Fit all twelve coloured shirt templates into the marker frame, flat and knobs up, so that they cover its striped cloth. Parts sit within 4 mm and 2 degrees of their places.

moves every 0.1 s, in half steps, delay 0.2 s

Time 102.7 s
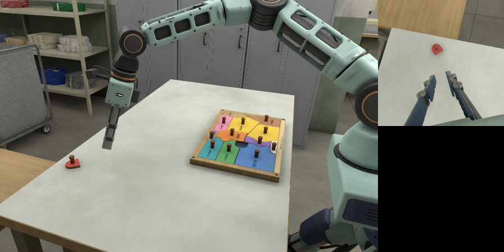C526 R434600427470595496489501599032e539516447

R418522488501520508500
R447518495502512505500
R474514501502506504500
hold
hold
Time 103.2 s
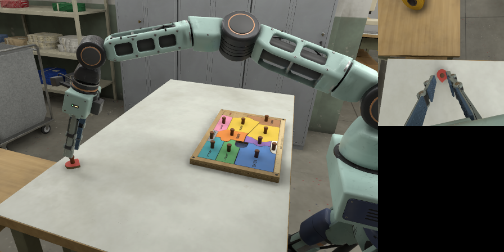C526 R415605424467594501505500600032e525530432

hold
hold
R498514501
R498526501500498500500
R498534501
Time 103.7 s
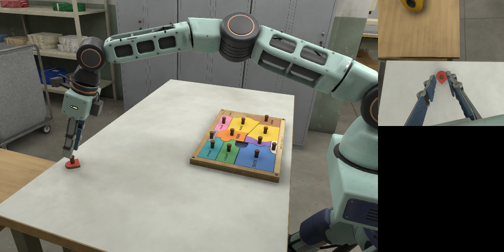C526 R415606425466594502505500600032e525530432

R500528500
R502520499
R500510500500500500468
hold
hold
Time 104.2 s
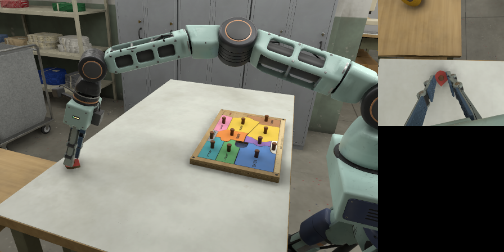C526 R415612424466594501504500600032e525533433

hold
hold
hold
R500498500
R500488500
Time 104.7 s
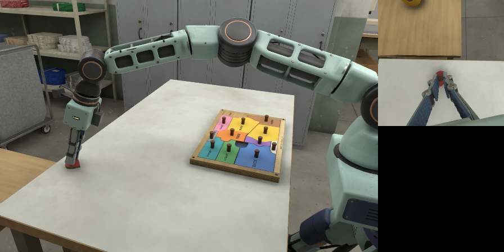C526 R415612424466594501504500600013e525533433

R502476499
R510460502500498500500
R522450506500496500500e524462524
R550446513500492500500e545442548
R576454519500488500500e565428563
